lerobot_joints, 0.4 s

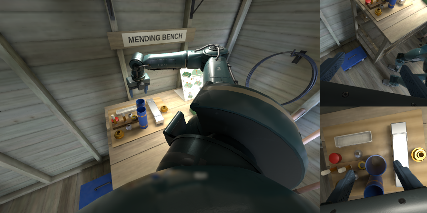R joints 114 77 -118 105 -101 75 58, 466 -445 223, 27 -15 -95, -48 -88 0, 76. L joints 40 78 -19 120 -60 79 -40, 377 246 345, 16 -67 -73, -98 -20 -2, 110. Torso joints 485. Base. Head -57 41. Camera 75 -71 580, 41 -63 -66, -84 -54 0
{"right_j1.pos": 114.1, "right_j2.pos": 77.1, "right_j3.pos": -117.5, "right_j4.pos": 104.8, "right_j5.pos": -101.3, "right_j6.pos": 74.9, "right_j7.pos": 57.7, "right_grip.pos": 69, "left_j1.pos": 39.9, "left_j2.pos": 78.0, "left_j3.pos": -19.0, "left_j4.pos": 119.5, "left_j5.pos": -60.3, "left_j6.pos": 79.0, "left_j7.pos": -39.7, "left_grip.pos": 100, "t1.pos": 484.6, "forward.pos": 0.0, "left.pos": 0.0, "turn_left.pos": 0.0, "pan.pos": -57.2, "tilt.pos": 41.2}

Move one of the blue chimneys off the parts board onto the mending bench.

{"right_j1.pos": 115.7, "right_j2.pos": 76.9, "right_j3.pos": -121.8, "right_j4.pos": 104.8, "right_j5.pos": -102.0, "right_j6.pos": 72.0, "right_j7.pos": 58.7, "right_grip.pos": 69, "left_j1.pos": 40.0, "left_j2.pos": 77.9, "left_j3.pos": -19.0, "left_j4.pos": 119.5, "left_j5.pos": -60.3, "left_j6.pos": 79.0, "left_j7.pos": -39.7, "left_grip.pos": 100, "t1.pos": 484.2, "forward.pos": -0.2, "left.pos": -0.1, "turn_left.pos": 0.0, "pan.pos": -57.1, "tilt.pos": 41.2}
